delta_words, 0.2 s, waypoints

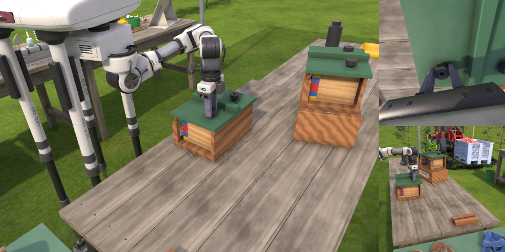R 52 502 895, 0 100 0, 48 0 88, 33. Base. Camera 672, -3 53 85, 100 5 0

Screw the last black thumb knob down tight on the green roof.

R away 1 cw 30 close 33 B500500500
